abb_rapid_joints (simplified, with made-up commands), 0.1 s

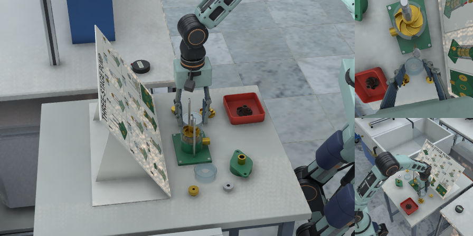R joints 0 37 15 99 -13 46 -82, 529 95 26, -1 0 -100, 97 23 -1, 57. Torso joints 366. Base. Camera 466 1402 1059, 6 -78 -62, -100 -8 0
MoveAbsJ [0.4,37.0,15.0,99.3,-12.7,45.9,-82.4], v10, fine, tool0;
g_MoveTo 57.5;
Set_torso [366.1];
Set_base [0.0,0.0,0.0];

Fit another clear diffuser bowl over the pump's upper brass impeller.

MoveAbsJ [1.0,34.1,15.9,98.5,-11.8,49.5,-83.0], v150, fine, tool0;
g_MoveTo 45.1;
Set_base [0.1,0.1,0.0];
